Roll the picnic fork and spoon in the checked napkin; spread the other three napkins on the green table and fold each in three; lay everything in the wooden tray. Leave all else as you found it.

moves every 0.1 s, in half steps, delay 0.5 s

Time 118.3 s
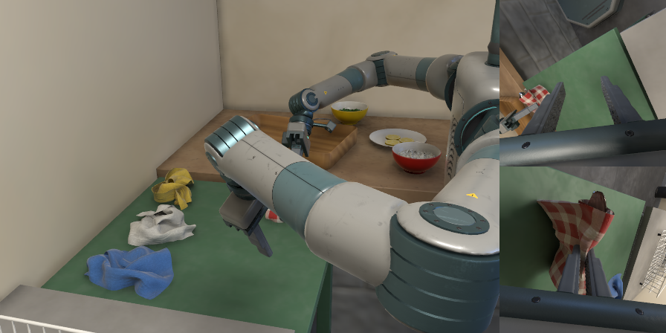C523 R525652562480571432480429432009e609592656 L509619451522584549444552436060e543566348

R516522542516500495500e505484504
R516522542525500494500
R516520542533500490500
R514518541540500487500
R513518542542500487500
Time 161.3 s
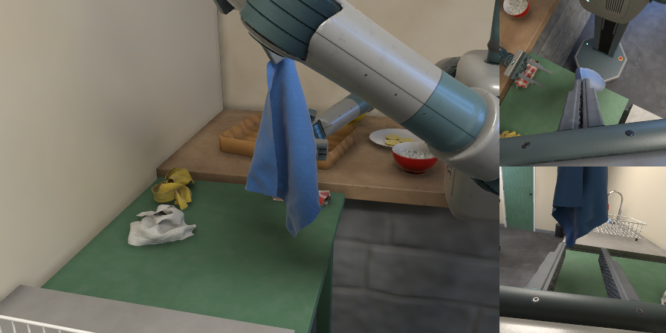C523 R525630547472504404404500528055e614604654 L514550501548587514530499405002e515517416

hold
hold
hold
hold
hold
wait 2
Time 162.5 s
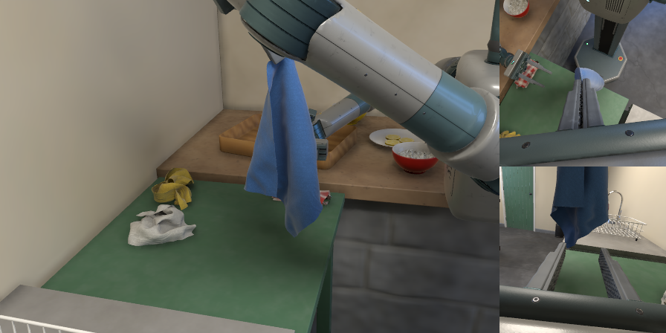C523 R525630547472504404404500528055e614604654 L514550501548587514530499405002e515517416

R486486475500476500500 L501508498500524500500
R488484473502474501500 L501508498502526501500
R489484474502474501500 L502508497502526501500
R489484474502476501500 L502506497502526501500
R489484474500476500500 L502506497500524500500
R489484474500476500500 L502506497500524500500e493504530
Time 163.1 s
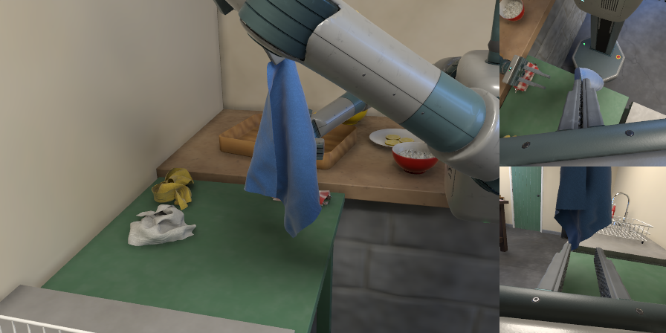C523 R523629545478503402402500522039e608603653 L514550501549587511523499403002e514517419

R489484474500474500500 L502506497499526502500
R488486476500474500500 L502506497500526503500
R488486476500476500500 L502506497500526503500
R488486476500476500500 L501508498500524500500
R488484476500476500500 L500506497500524500500e501496528
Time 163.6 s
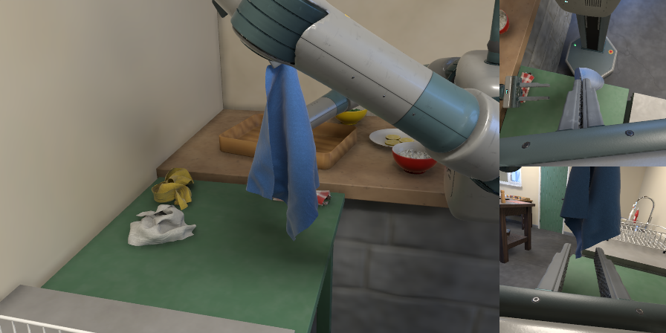C523 R521626540496504400400499503039e595603649 L514552501549587502505500400002e511519424

R488484476500476500500 L500508497500524500500e510482527
R490484477500476500500 L500506497500526503500e516472525
R490484477502474501500 L502506497500526503500e518472526
R490486477502474501500 L502506497500526503500e517474528
R488486476502474501500 L501506498500524500500e517476528
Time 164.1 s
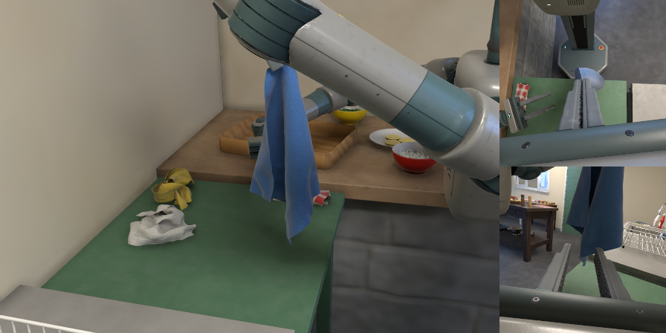C523 R517623535517503401401500483039e578602640 L514554501548587492485499401002e510520430

R488484476500476500500 L498506499500524500500e516478529
R488484479500476500500 L498506499502524501500e514480528
R490486480500478500500 L501506498500524503500e514482525
R494488485500484500500 L501504498500518503500
hold
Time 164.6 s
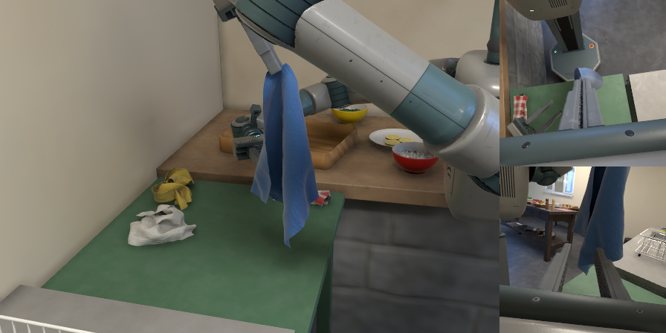C523 R515621531535504406406500465039e565601630 L514556501545588484467499406002e514514434

hold
L504498498
hold
hold
hold
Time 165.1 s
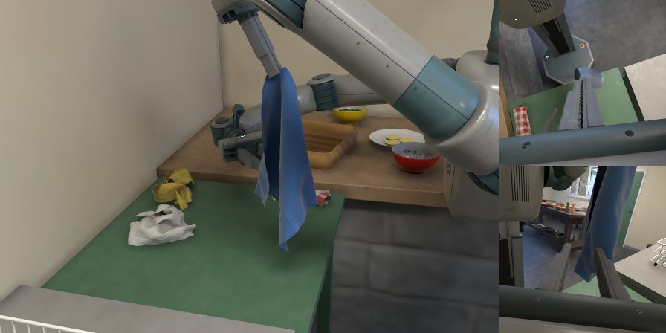C523 R512618527549504413413500451039e555599621 L513557501541588477453499412002e517510438

hold
hold
R504500501 L504498498
hold
hold
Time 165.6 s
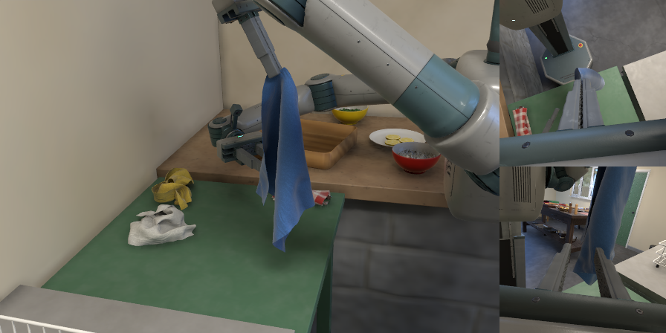C523 R512618527549504413413500451039e555599621 L513557501541588477452499412002e517510438

hold
R502498497
hold
hold
hold
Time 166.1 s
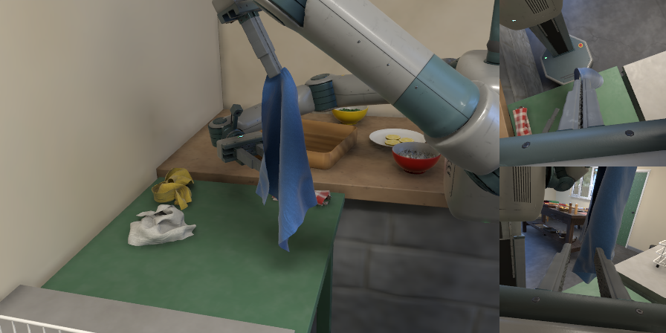C523 R512618527549504413413500451039e555599621 L513557501541588477452499412002e517510438

hold
R504496505500502500500 L503498500500488500500
R503496510500506500500 L503496500500474500500
R504498515500510500500 L501494498500464500500e504496481
R504498515500510500500 L501492498500462500500
R505498516500510500500 L501492498500462500500
R504496515500510500500 L500492500500462500500
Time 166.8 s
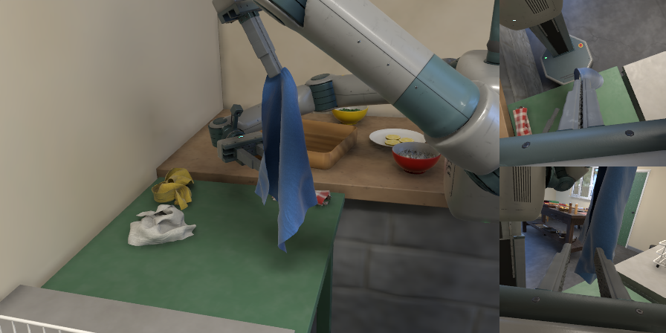C523 R512618527549504413413500451039e555599621 L513557501541588477452499412002e517510438

R504498515500510500500e520494520 L498494499500460500500
R504498515500510500500 L498492499500460500500
R504498515500510500500 L498492499502460501500e510490473
R504498515502510501500 L498492499502462501500e512490471
R504498515502510501500 L500492500502462501500e512492471
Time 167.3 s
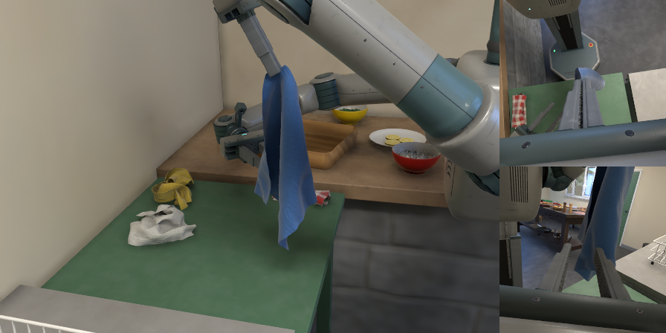C523 R513618530543503410410500457039e560600626 L513556501546588487475499403002e519508432

R504498518500512500500 L500494500500462500500e510494473
R504498518500512500500 L497492500500460500500
R502498517500512500500 L496494499500460500500
R504496515500510500500 L496492499500462500500
R505498514500510500500 L497492498502462501500
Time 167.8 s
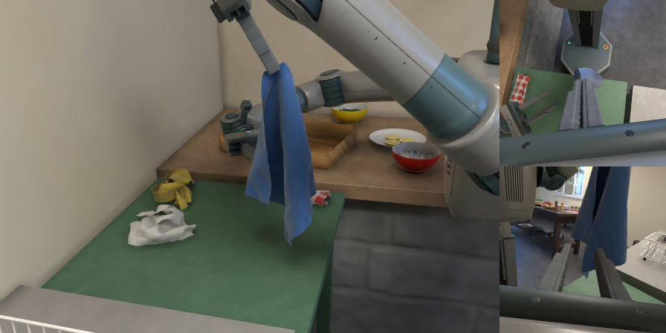C523 R513618534537504407407500463039e565598631 L512555501547588501504499400002e521506425

R508498509500510500500 L500492500502460501500e519488472
R512498504500512500500 L502494501500460500500e523484472
R513496500500512500500 L502492501500460500500
R515496496500514500500 L503492502500460500500
R515498496500514500500 L502492501499458502500
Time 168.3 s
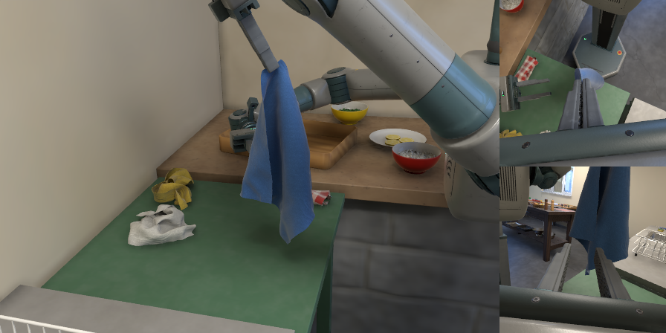C523 R513618537529504404404500471039e570598635 L511554501545588513529499404002e524505419

R515498496500514500500 L502494501499458502500e518494469
R515496496500514500500 L502494501500458500500e511502466
R515496496500512500500 L502492501502460501500
R515496496500512500500 L500492500502460501500e510504467
R515496496500512500500 L500492500500460500500e508506469
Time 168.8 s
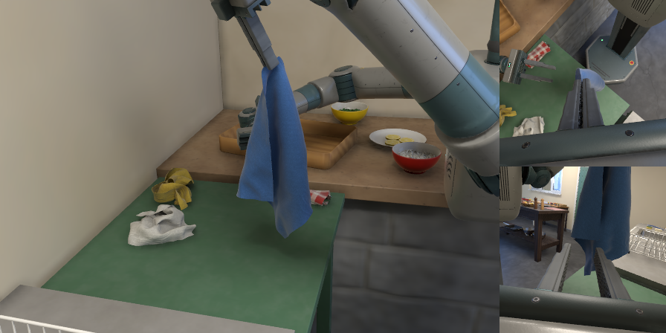C523 R515617538521504402402500479039e576598640 L511553502540588525555499417002e529501412

R514496498500514500500 L500492500500458500500e503512470
R514498498500514500500 L502492501500458500500e504510471
R514498498500514500500 L500492500502460501500e512504474
R515498496500514500500 L501494498500460500500e512500477
R515496496500514500500 L501494498500460500500e511502478
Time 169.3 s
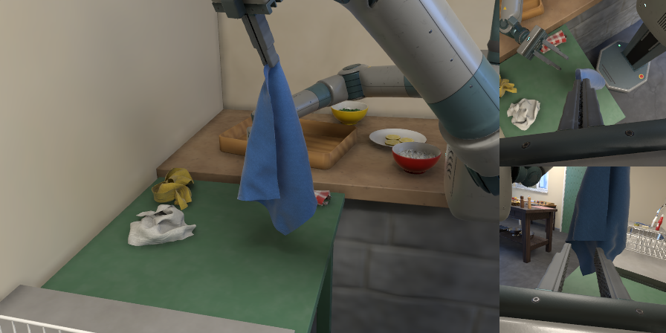C523 R518617538512504401401500488039e584598644 L511552503530588536577499437002e533500405

R515496496500512500500 L501492498500458500500e507504480
R514496495500512500500 L500494500500460503500e506504482
R510498493499512502500 L502496501500460500500
R510498490499510502500 L502498501500460500500e513494490
R510498490500510500500 L503498502500460500500e512496491
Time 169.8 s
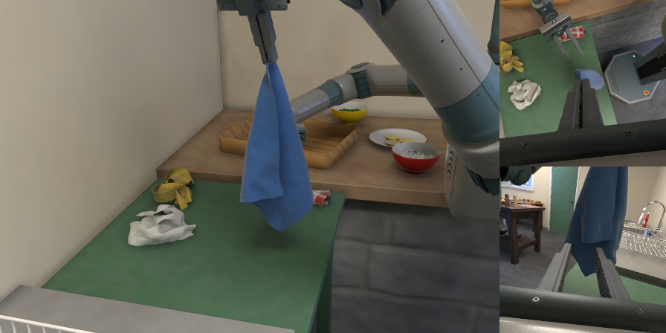C523 R521617538500504400400500500039e592598649 L510550503517589543594499465002e537501397

R510498490500510500500 L502498501500460503500e508498493
R510498490500510500500 L502498501500460503500e505498496
R510498490500510500500 L502498501500460500500e504498498
R510498490500510500500 L503498500500460500500e503496502
R509498492500510500500 L503498500500460500500e504496505
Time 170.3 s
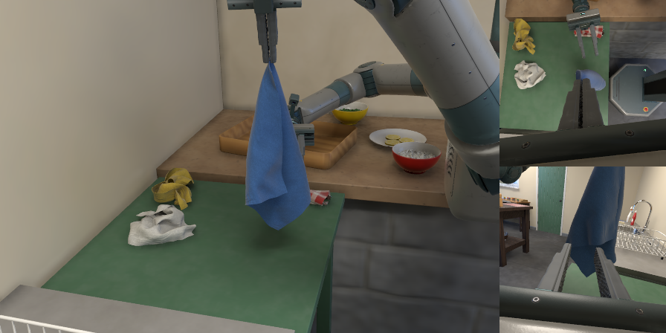C523 R523617536492503400400500508039e598599651 L510550503503589546600499494002e540501393

R512498491500510500500 L503498500500460500500e505492506
R512498491502510501500 L503498500500458500500
R510498490502512501500 L503498500500458500500e512484514
R510498490500512500500 L504498498499460502500e508486516
R510498490500510500500 L504498498500460503500e500492517
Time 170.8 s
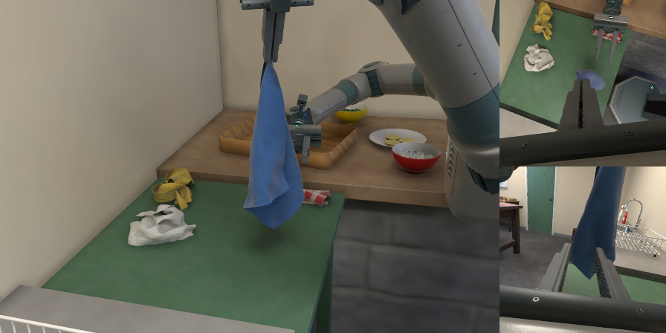C523 R524617535485503401401500515039e601599652 L510550504491589545598500520002e541500393

R510496490500510500500 L504498498500460503500e498492519
R509498492500510500500 L504500498500462500500e496492522
L502498497500472500500
hold
hold
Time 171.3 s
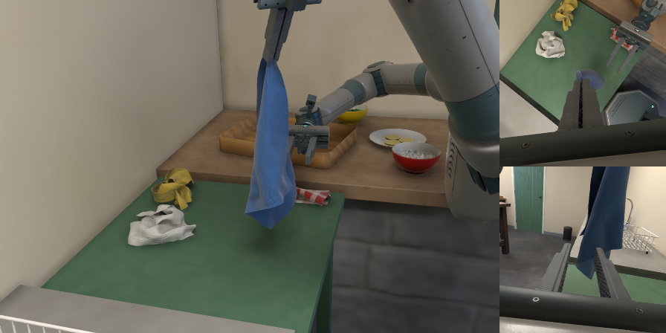C523 R526617533477504403403500523039e606599653 L510550504477589539586500551002e544497395

hold
hold
hold
hold
hold
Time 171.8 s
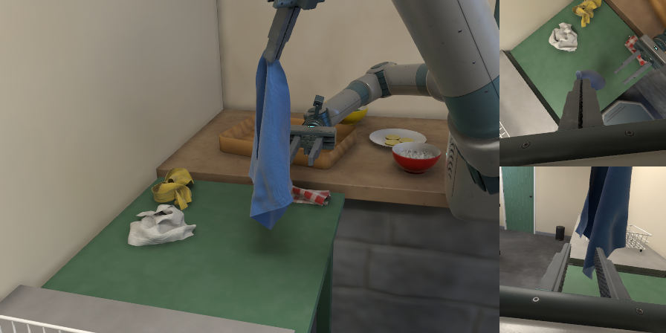C523 R527617532472503404404500528039e608600654 L511549504469589534574501567002e544495397

hold
hold
hold
hold
hold
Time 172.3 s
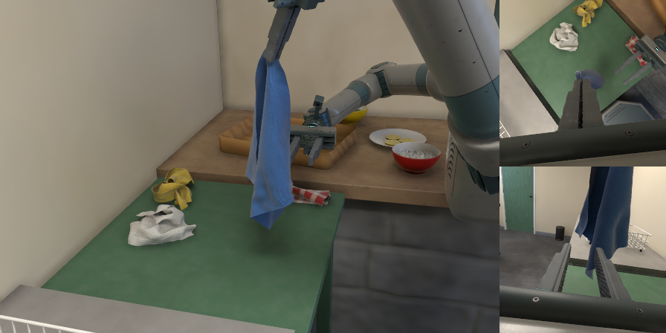C523 R527617532472503404404500528039e608600654 L511550504468589534574501568002e544495397

hold
hold
hold
hold
R500498493500500500496 L501500498500492500500
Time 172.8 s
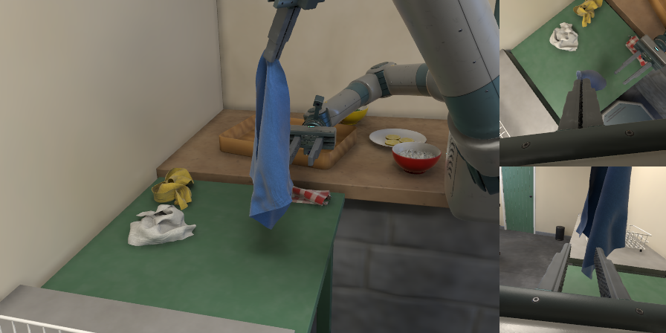C523 R527617532472503404404500528039e608600654 L511550504468589534574501568002e544495397

R498496486 L501500498500482500500e495496514
R497496480 L503498500500476500500e490498520
R497498480 L503498500500474500500
R496498482 L501498498500472500500
R496498482 L501498498500472500500e500490523
R499496482 L502498497502472501500e492494524
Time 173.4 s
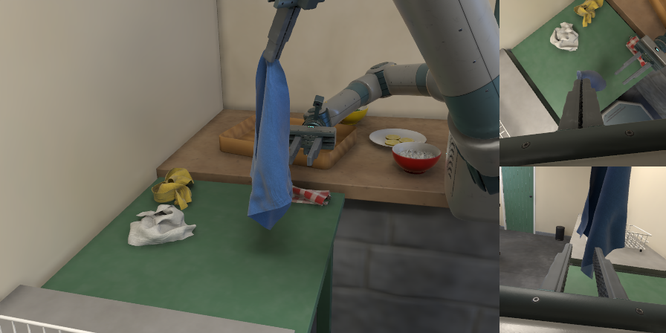C523 R527616531472503404404500528035e607600654 L510550504467589532571500570002e545495398

R499498482 L502498497500474500500
R496498482 L502498497500474500500
R496498482 L502500497499474502500
R496496482 L504500498499472502500e501490528
R499496482 L504498498499474502500e488500526
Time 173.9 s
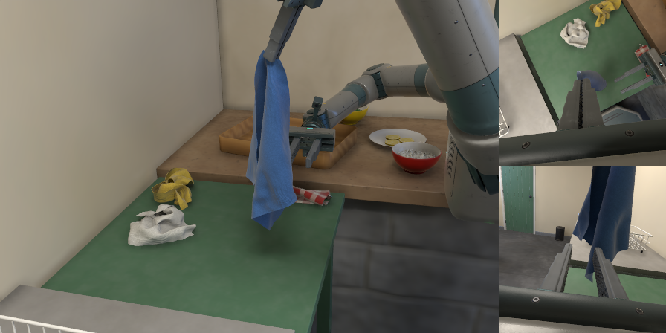C523 R526616528472503404404500528035e604601653 L510550505462589526558500582002e545493402

L502498497500482500500
hold
hold
R502498497
hold
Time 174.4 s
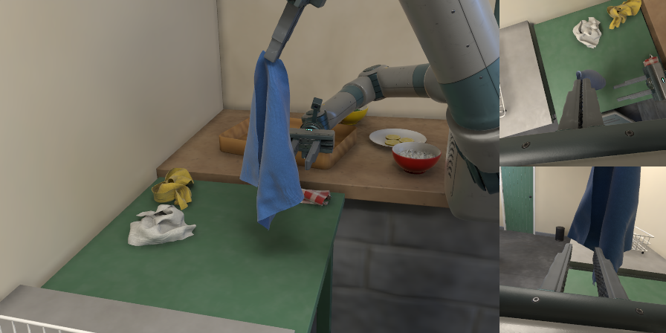C523 R525616524472503404404500528035e600602651 L511550504457589517539501592002e545491408

hold
hold
hold
hold
hold
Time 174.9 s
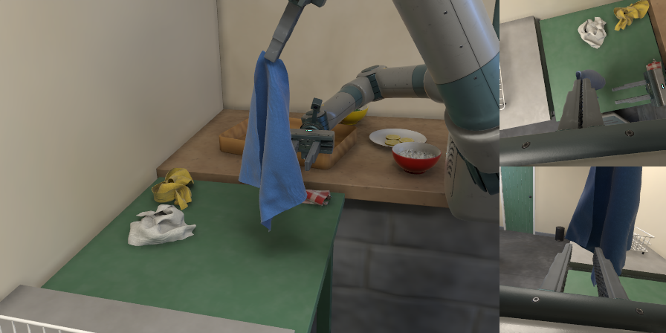C523 R525616524472503404404500528035e600602651 L511550504456589515535501594002e544491409

hold
hold
hold
hold
hold
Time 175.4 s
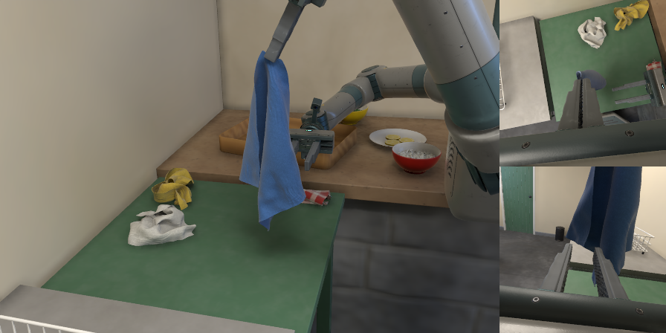C523 R525616524472503404404500528035e600602651 L510550504456589515535501594002e544491409

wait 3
R496500479
R487500460
R481502446
R479502444
R486500449
R490498457
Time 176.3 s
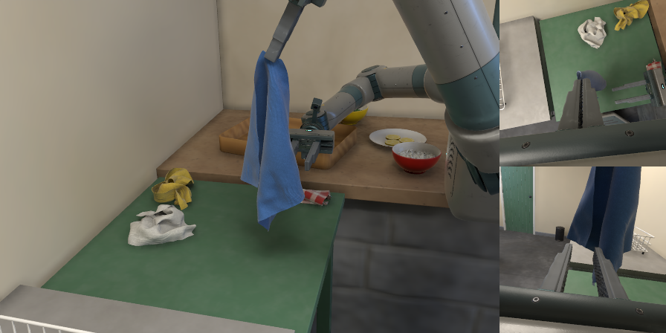C523 R525616524472503404404500528035e599602651 L511550504456589515535501594002e544491409

R492498464
R494498465
R491498466
R492498464
R491498466
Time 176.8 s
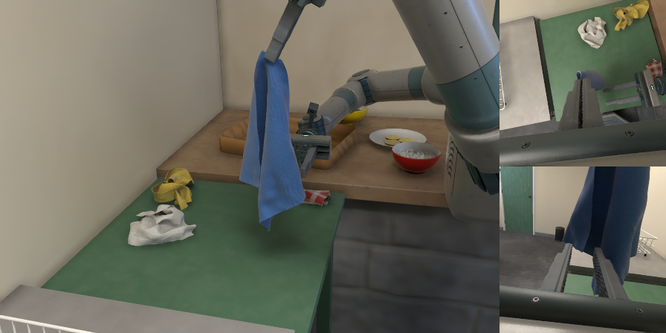C523 R521617514472503404404500528035e591604647 L510550504456589515535501594002e544491409

R494498468
R497498478
R500500487
hold
hold
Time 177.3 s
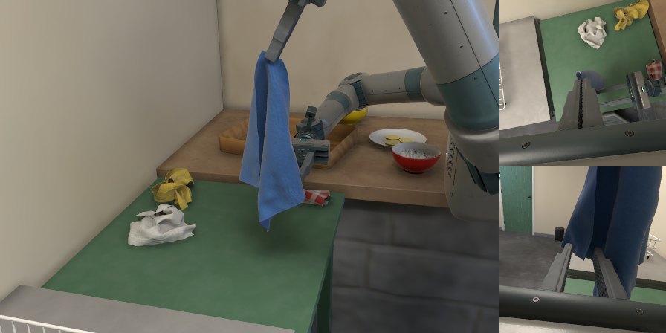C523 R519616506472503404404500528035e583606642 L510550504456589515535501594002e544491409

hold
R501498498500500500464
hold
hold
hold
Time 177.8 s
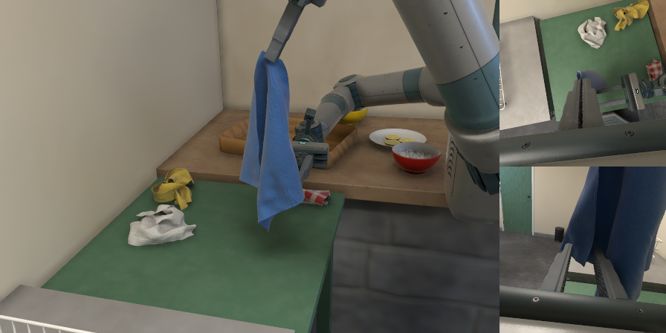C523 R518617503472503404404500528035e580606640 L510550504456589515535501594002e544491409

hold
hold
hold
hold
hold
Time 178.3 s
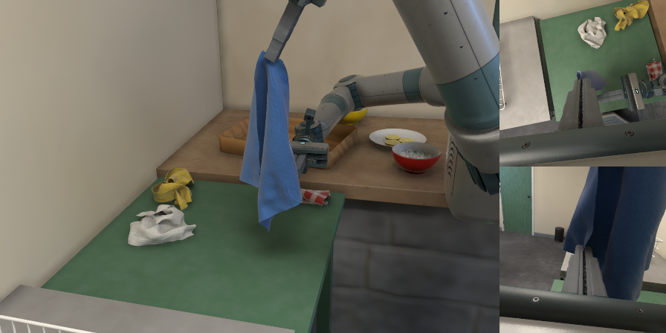C523 R518617503472503404404500528002e580606640 L510550504456589515535501594002e544491409

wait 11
R508496516508500499500 L503506492500488493500
R512496534518500496500 L502514487500476487500
R517492548525500494500 L503520482499468482500
R519494552526500492500 L503522482497466480500
R517492553526500492500 L503522482496466479500
R517494553526500492500 L503522482497466478500
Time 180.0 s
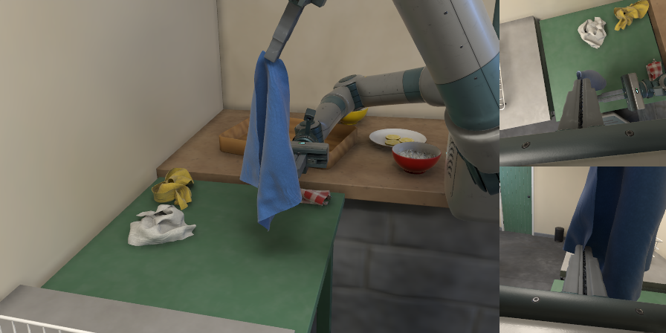C523 R518617503472503404404500528002e580606640 L510550504456589515535501594002e544491409

R517492553526498492500e522368511 L504522481497466478500
R517494553526500492500 L504522481498464479500
R519490552526500492500 L506522482497464480500
R520490550526500492500 L506522482497464480500
R519486547526500492500 L506520485500466480500
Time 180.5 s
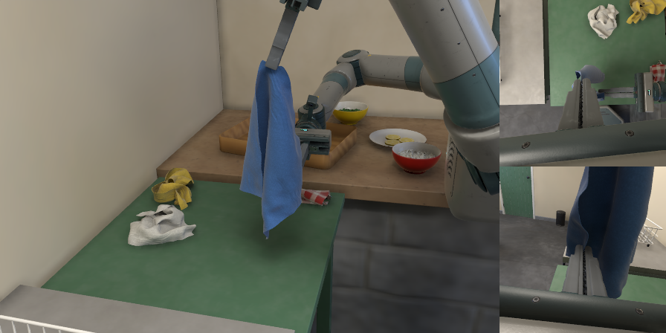C523 R521616513472520406404500529002e584580647 L511554501467594505513499599002e542491413

R518482546526500492500 L507520488506466479500
R516478542525500494500 L507520488510466480500
R515476539525500494500 L507522488510466480500
R517474538525498494500 L508522489510466480500e488514486
R517474538523498492500 L508522489510466480500
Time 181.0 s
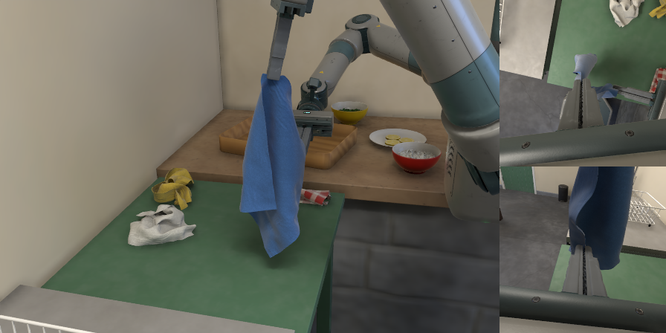C523 R524614523473536411404500529002e589560648 L511559498480598498490500600002e540491416

R517474540523500492500 L509520492510466480500
R517474540523500492500e532424471 L509520492510466480500
R517474540525500494500e532434474 L507520490509466482500
R517474540525500494500e531444476 L507520490509464482500
R517474538523500492500e530452480 L509520492510464480500
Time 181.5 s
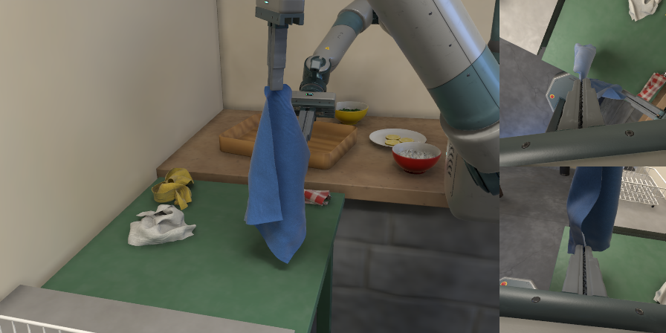C523 R528610534476554419404499529002e598533643 L512564496496600500464498593002e537495413

R515470536523500492500e527460480 L508520493510466480500
R516468532523500492500e523464482 L508522496513468482500
R513466530523500492500e519468482 L510522497516470485500
R514464525523500492500e513470482 L512524501520470487500e486536449
R513464522525500494500e510474483 L513522502521470488500e479546444
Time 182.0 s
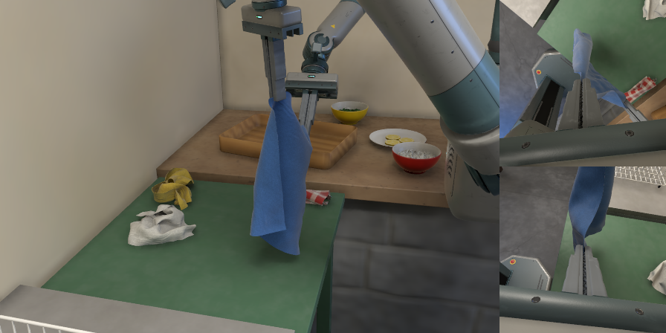C523 R531605542478567429404499528002e604522639 L513568495508599507443499582002e535497409

R512462521525500494500e506478485 L512522501521470488500e482546444
R510462523525500494500e504482485 L512522501520470487500e490540447
R510462523523500492500e500486487 L512524501520470487500e497536450
R513462522523500492500e498488489 L512524504518470489500
R513462522522500494500e496490489 L510522503518470489500
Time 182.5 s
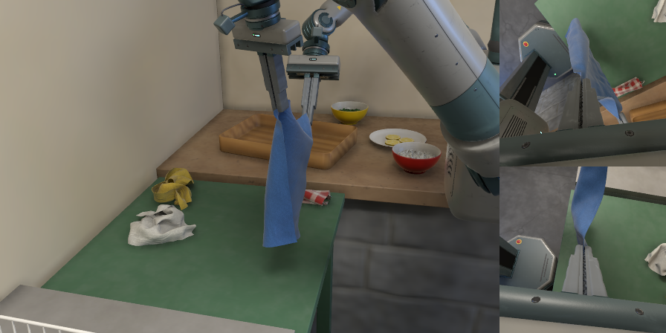C523 R533599549482578440404500529002e610514635 L515573494517596520425500567002e534502401

R513462522522500494500e493490490 L510520503520470490500
R512462524523500492500e490492490 L510522503521470488500
R510462523522500494500e487494490 L510520503518472489500
R508472516516500495500e488496493 L507514500514480491500
hold
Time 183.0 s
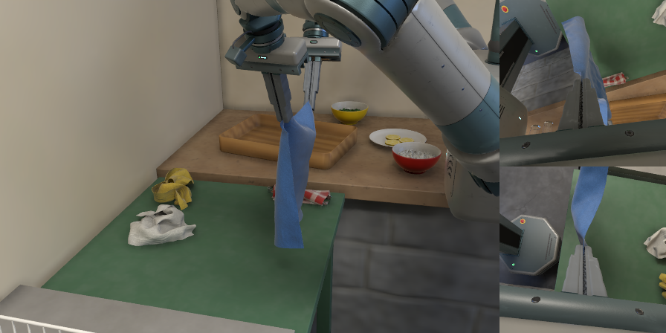C523 R536590555487589457404500529002e612509632 L517579495519590539411498546002e533511387

hold
hold
hold
hold
hold
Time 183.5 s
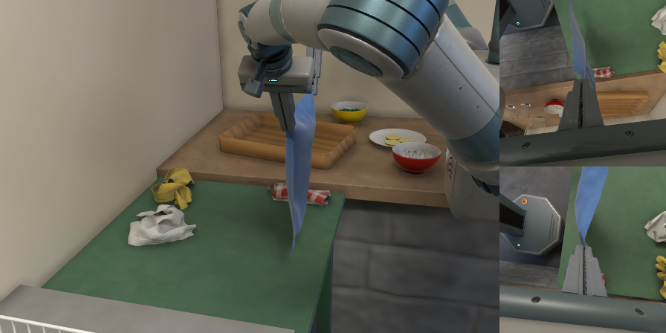C523 R537583559490595469404499529002e611508631 L519583496517583553404500530002e534516380

hold
hold
hold
hold
hold
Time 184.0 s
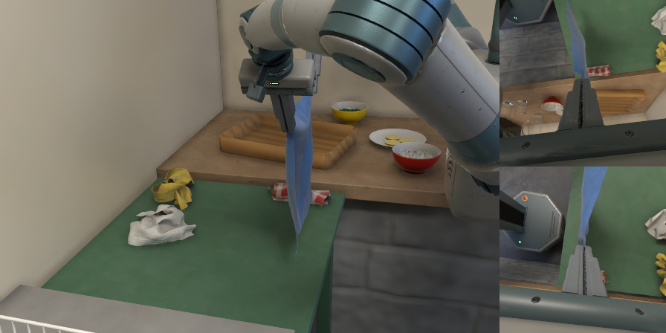C523 R537583559491595471404500529002e611508630 L519583496517582555404501528002e534516379

hold
hold
hold
hold
hold
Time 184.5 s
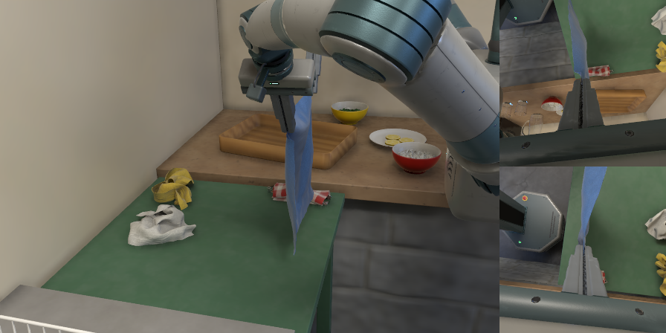C523 R537583559491595471404500529002e611507630 L519583496517582555404501528002e534516379

hold
hold
hold
hold
hold
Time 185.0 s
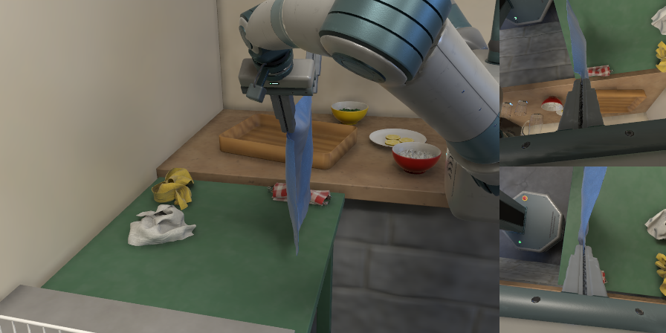C523 R537583559491595471404500529002e611507630 L519583496517582555404501528002e534516379

R530508493499500494500e497522518 L527508490495500496500
R556516485497500490500e497542533 L554516481490500493500
R579522482495500486500e499552542 L576522475486500489500
R584524481494500485500e505542534 L583522473484500488500
R579528482495498484500e505528524 L578526473484502488500
R570536483495498484500e502520514 L568534476487502488500
R554546485495500486500 L551546479491502488500
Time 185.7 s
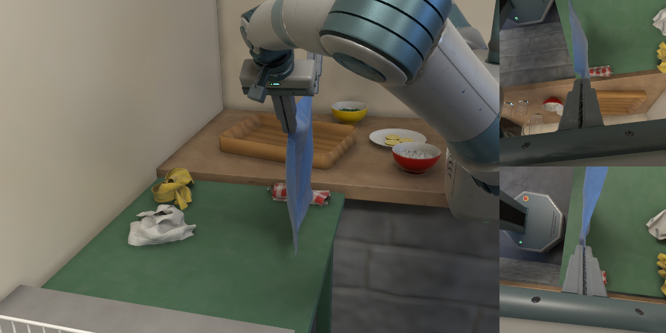C523 R541584558493595470404502529002e611510632 L522585494518583553404503528002e535516379

R538558489497500488500 L536560485493500490500
R525570494497500490500 L523572490494500491500
R514578498497500490500 L515578494496500492500
R510584500498500493500 L511582496499500492500
R508584499498500493500e457550517 L508584496499500492500
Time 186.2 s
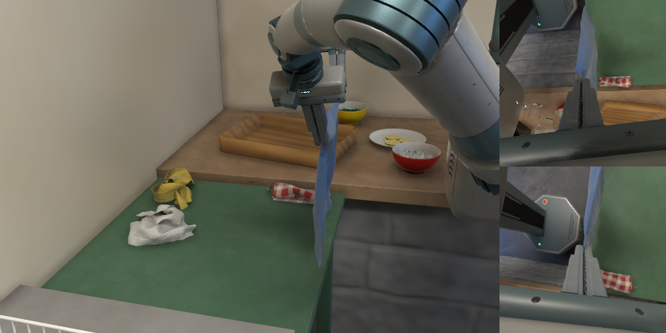C523 R556591555503594467405513528002e612516638 L537591490525586544405513528002e537514379

R508584496498500493500e455552516 L508584496498500493500
R507584498498500493500e455554513 L508584496498500493500
R503582500498500493500e455564516 L505582496498500493500
R498578503498500493500e456566515 L498578499498498493500
R486572505499502492500 L486572502496498492500
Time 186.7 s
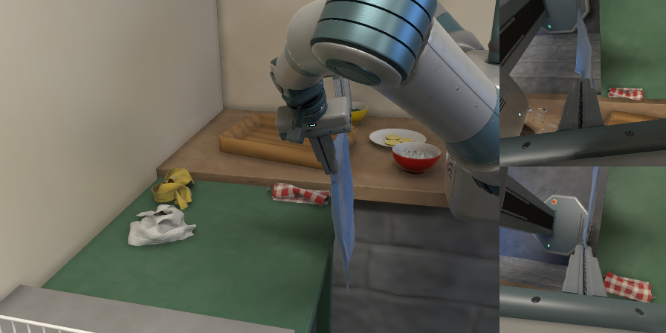C523 R559607554509593465406520528002e606524641 L540608488531585542406521528002e530519381

R477566508499504492500 L475566506495496494500e454548525
R467562510499506492500 L466562509495494494500e453560519
R459558511500506493500 L459558511496494495500
R455556513500506493500 L454556511498494493500
R452554514500506493500e456558499 L454556511498494493500
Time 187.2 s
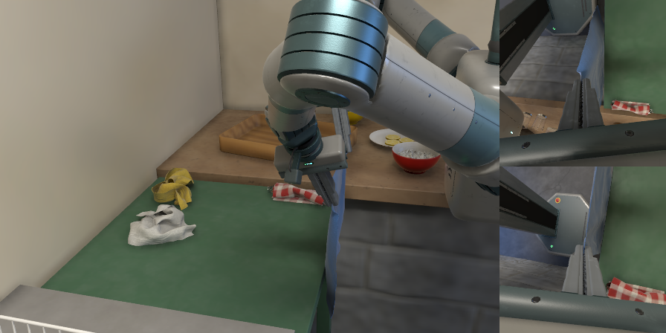C523 R559625554515592463407526527002e597536644 L540625488536584541407527527002e521526387

R454554515500506493500e458562499 L453556512495494494500
R454554515500506493500 L455554513495494494500
R454552515500506493500 L454552515495494494500e466562525
R451550515500506493500 L452550514496494495500e470566517
R446544515501506496500 L446546515497492498500e473560520
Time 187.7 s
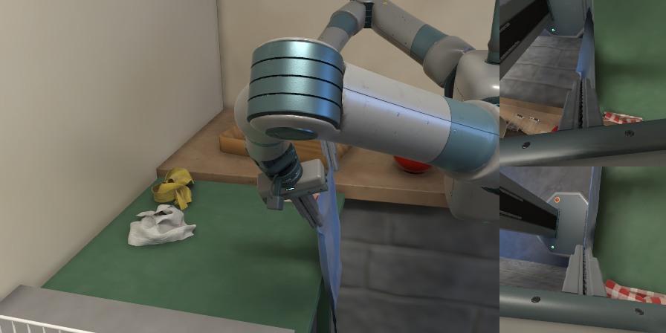C523 R551636556519591463410531531002e589542643 L532636490539583540408532523002e514535390

R442540517501508498500 L441542515498492499500e476544525
R438536519503508500500 L437536517497490500500e480532527
R436534519503508500500 L436532519496492502500
R434532521503508500500 L434532521496492502500
R433530519503508500500 L434532521496492502500
